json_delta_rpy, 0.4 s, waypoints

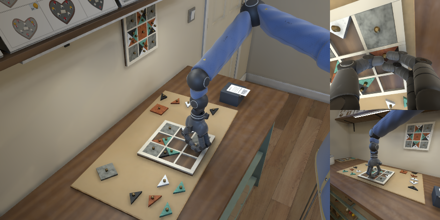R 628 -282 32, 2 0 -100, -88 47 -2, 0, tips 0 -14 159, 15 12 161, -15 4 157. Base. Camera 444 764 1004, 24 -77 -58, -96 -29 -1

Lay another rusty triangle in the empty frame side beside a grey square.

{"arm": {"position": {"x": -0.3, "y": -0.5, "z": 6.8}, "grip": 0.03, "thumb": {"thumb_x": 0.0, "thumb_y": -3.2, "thumb_z": 0.3}, "index": {"index_x": 0.0, "index_y": 3.0, "index_z": 0.2}, "middle": {"middle_x": 0.0, "middle_y": 3.0, "middle_z": 0.0}}}
